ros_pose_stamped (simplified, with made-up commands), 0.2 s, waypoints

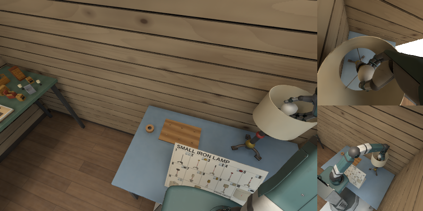R 586 -234 1167, 34 50 -80, -44 -66 -60, 51, tips 16 11 124, 24 76 125, 7 77 125. Base. Camera 12 197 1693, 60 20 -78, 32 -95 0
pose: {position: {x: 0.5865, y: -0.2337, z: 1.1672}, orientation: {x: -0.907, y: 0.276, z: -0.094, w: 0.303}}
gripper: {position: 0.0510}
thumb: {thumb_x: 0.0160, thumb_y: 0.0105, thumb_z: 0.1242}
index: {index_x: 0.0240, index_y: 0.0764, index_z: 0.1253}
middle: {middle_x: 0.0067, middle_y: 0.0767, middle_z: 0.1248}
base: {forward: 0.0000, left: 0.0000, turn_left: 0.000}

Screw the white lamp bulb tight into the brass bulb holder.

pose: {position: {x: 0.5847, y: -0.2316, z: 1.1672}, orientation: {x: -0.813, y: 0.488, z: -0.165, w: 0.271}}
gripper: {position: 0.0366}
thumb: {thumb_x: 0.0160, thumb_y: 0.0216, thumb_z: 0.1233}
index: {index_x: 0.0230, index_y: 0.0699, index_z: 0.1244}
middle: {middle_x: 0.0066, middle_y: 0.0705, middle_z: 0.1234}
